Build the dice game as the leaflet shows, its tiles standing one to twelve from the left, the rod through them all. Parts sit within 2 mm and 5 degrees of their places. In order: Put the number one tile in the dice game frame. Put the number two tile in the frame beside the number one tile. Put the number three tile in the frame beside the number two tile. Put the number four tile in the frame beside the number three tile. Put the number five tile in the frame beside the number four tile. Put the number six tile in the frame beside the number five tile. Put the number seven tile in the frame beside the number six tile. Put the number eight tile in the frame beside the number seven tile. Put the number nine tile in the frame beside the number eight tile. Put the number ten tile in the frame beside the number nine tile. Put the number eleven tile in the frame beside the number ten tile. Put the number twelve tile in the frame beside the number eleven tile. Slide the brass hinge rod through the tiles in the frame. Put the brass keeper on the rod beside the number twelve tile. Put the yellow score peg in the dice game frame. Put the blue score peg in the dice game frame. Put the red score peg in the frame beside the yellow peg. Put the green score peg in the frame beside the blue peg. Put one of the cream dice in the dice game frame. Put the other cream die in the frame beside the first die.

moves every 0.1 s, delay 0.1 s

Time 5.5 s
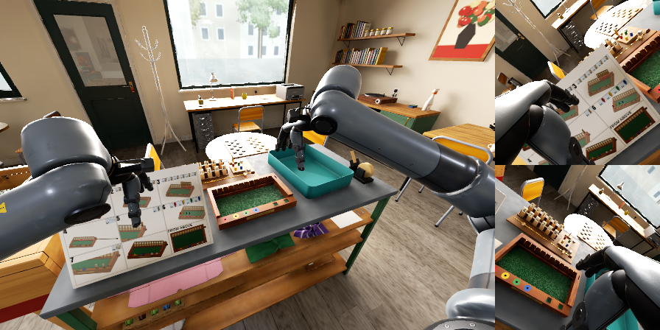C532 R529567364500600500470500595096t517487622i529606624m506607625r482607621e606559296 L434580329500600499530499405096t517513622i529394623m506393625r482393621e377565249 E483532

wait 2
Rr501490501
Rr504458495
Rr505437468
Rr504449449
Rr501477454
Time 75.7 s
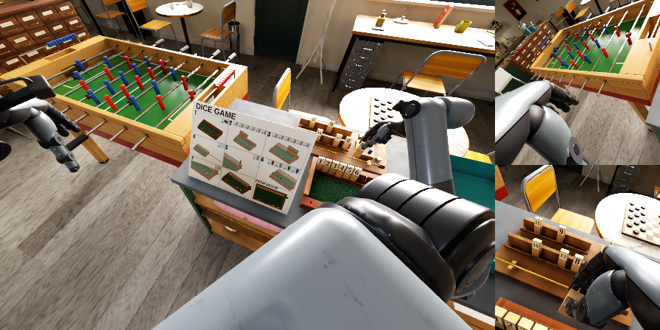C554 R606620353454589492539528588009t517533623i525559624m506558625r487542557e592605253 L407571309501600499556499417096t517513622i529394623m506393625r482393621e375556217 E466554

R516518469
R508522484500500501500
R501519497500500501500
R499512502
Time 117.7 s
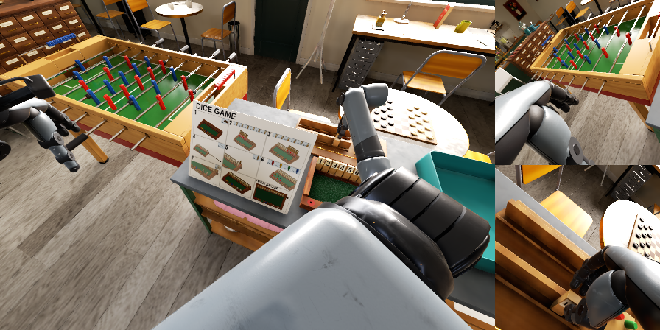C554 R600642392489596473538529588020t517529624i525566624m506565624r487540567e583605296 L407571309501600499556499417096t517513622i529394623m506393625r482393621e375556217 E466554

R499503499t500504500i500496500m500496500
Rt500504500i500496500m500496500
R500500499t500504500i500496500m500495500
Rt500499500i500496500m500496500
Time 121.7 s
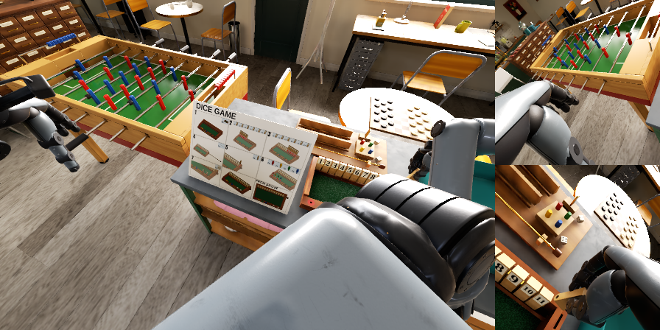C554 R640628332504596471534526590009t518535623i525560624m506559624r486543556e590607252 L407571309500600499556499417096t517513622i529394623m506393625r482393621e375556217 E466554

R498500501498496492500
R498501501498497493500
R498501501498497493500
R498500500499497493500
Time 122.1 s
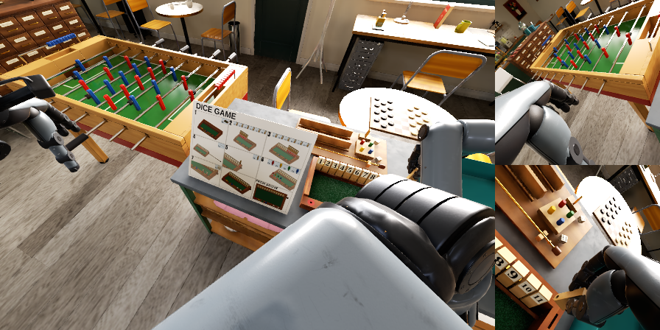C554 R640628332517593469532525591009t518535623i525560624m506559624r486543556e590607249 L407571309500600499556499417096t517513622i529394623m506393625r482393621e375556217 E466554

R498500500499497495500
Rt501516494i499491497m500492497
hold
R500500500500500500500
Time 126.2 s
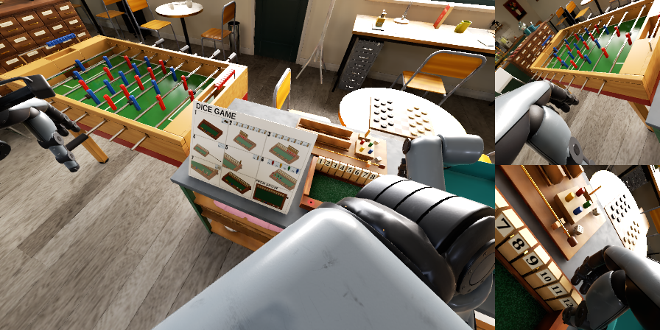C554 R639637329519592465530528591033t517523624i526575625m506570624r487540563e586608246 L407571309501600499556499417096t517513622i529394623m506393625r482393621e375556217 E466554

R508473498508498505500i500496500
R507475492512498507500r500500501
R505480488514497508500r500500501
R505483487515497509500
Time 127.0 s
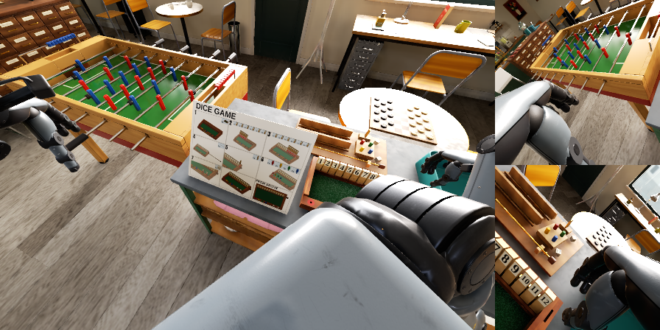C554 R643620324501600499518501598032t517522624i526571625m506571625r487540567e585608240 L407571309500600499556499417096t517513622i529394623m506393625r482393621e375556217 E466554

R500498499501500501500
hold
hold
B499500499
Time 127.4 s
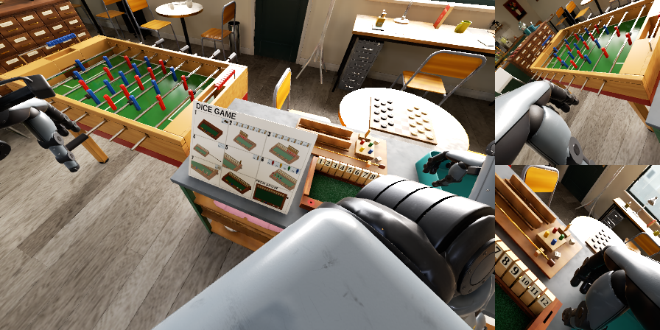C554 R643620323500600500518500598032t517522624i526571625m506571625r487540567e585608240 L407571309501600499556499417096t517513622i529394623m506393625r482393621e375556217 E466554

B491500492
B477500480
R503500496 B462501464
L506496495 B452502451
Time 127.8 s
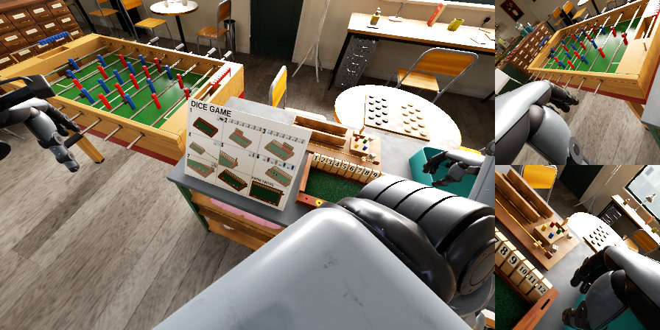C554 R644619323501600499518501598032t517522624i526571625m506571625r487540567e587607239 L408572309501600499556498417096t517513622i529394623m506393625r482393621e377556215 E466554

B446503447
B447503451
B455502458
B467502470
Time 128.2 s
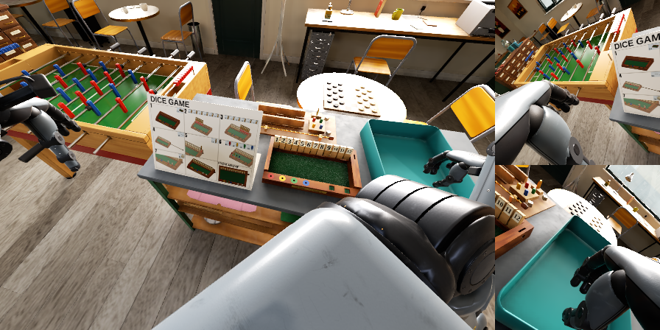C554 R643620324500600500518500598032t517522624i526571625m506571625r487540567e584608241 L407570310500600500556500417096t517513622i529394623m506393625r482393621e374556218 E466554

B482501484
R497500504 L496502503 B496501493
R497500505 B505501490
B509501475
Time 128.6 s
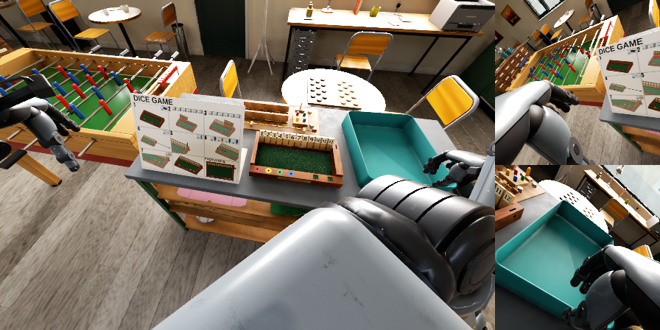C554 R643620324500600500518500598032t517522624i526571625m506571625r487540567e585608241 L407571309500600500556500417096t517513622i529394623m506393625r482393621e375556217 E466554

R500500500 B513500458
L502499500 B516500446
R503501498 L503500501 B519500437
B521499431
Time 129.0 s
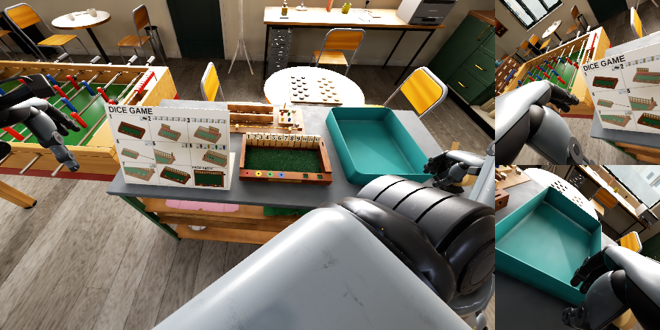C554 R643620323500600500518500598032t517522624i526571625m506571625r487540567e585608241 L407571310500600500556499417096t517513622i529394623m506393625r482393621e375556218 E466554

B522499425
B523499423
L501499500 B523499424
B522499427
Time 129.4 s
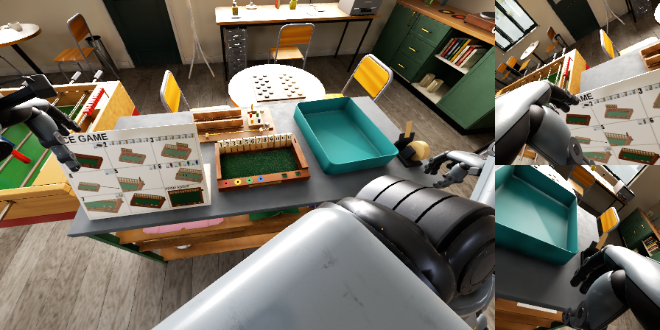C554 R644620323500600500518500598032t517522624i526571625m506571625r487540567e586608241 L408571310501600499556499417096t517513622i529394623m506393625r482393621e377556213 E466554

B520499433
B517499442
B514499453
L500499498 B510500466
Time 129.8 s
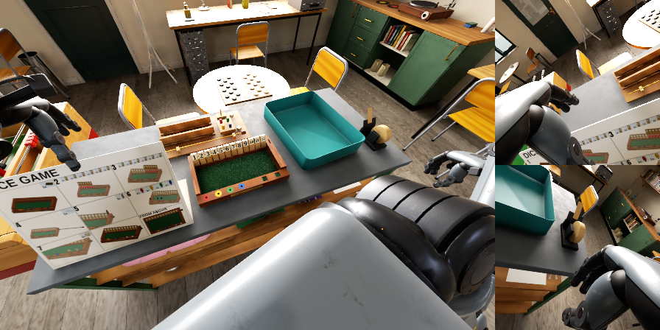C554 R643620323500600500518500598032t517522624i526571625m506571625r487540567e585608240 L408571310501600499556499417096t517513622i529394623m506393625r482393621e376556217 E466554

R500500500 B506500481
R499500500 L499500498
R499499500 L499500497
R499499500
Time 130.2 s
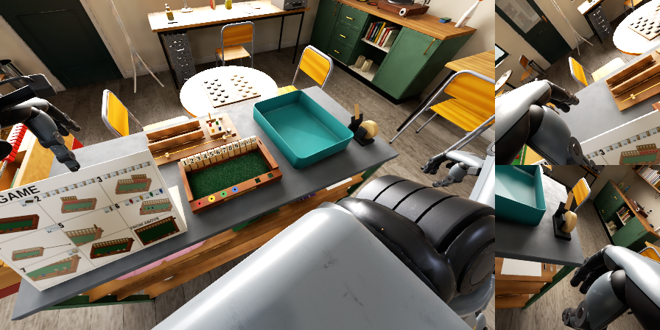C554 R643620323500600500518500598032t517522624i526571625m506571625r487540567e585608240 L407571309500600499556499417096t517513622i529394623m506393625r482393621e375556217 E466554

hold
L500500501
hold
hold
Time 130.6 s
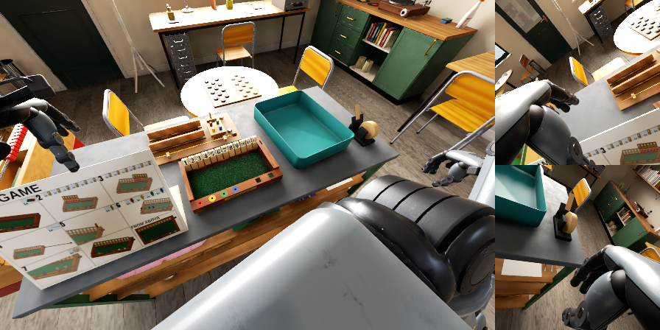C554 R643620323500600500518500598032t517522624i526571625m506571625r487540567e585608240 L407571309500600499556499417096t517513622i529394623m506393625r482393621e375556217 E466554

hold
R490500507500497500500
R479501516501494500500
R469503524501491500500
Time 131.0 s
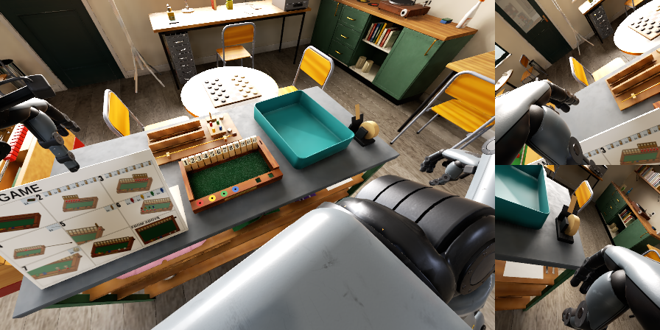C554 R640620326500600500515500599032t517522624i526571625m506571625r487540567e585608241 L407571309500600499556499417096t517513622i529394623m506393625r482393621e375556217 E466554

R462503529501488500500
R458503532501487501500
R458503532501487501500
R458503533501486500500
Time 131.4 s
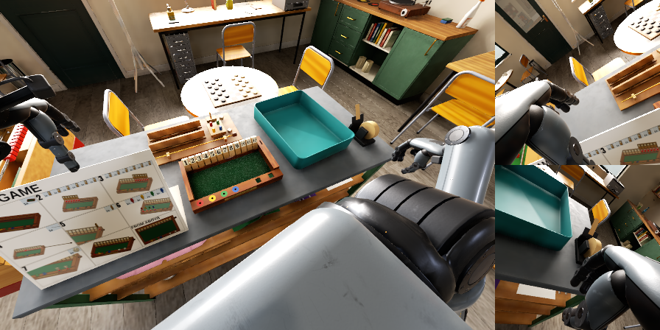C554 R621621340500600502495498600032t517522624i526571625m506571625r487540567e583611246 L407571309500600499556499417096t517513622i529394623m506393625r482393621e375556217 E466554

R457503533502486500500
R457503533502487501500
R457503532501487501500e498506523
R457503533501487501500
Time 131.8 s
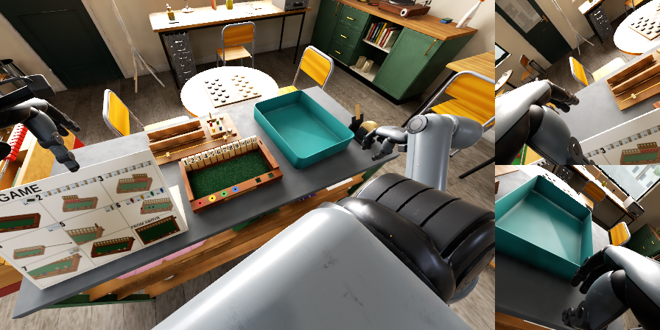C554 R602623354499600503475496597032t517522624i526571625m506571625r487540567e583613254 L407571309500600499556499417096t517513622i529394623m506393625r482393621e375556217 E466554

R458504533502487501500
R460507531502487501500
R464510526501489500500
R476514517501493500500
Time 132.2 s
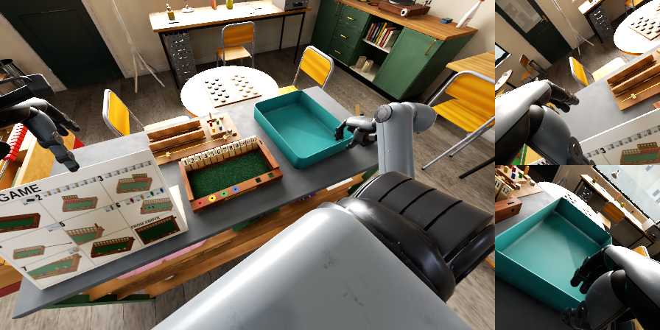C554 R586625366498600505459495591032t517522624i526571625m506571625r487540567e583614262 L407571309500600499556499417096t517513622i529394623m506393625r482393621e375556217 E466554

R489517508
R497512502501499501500
hold
R500500499500500500500
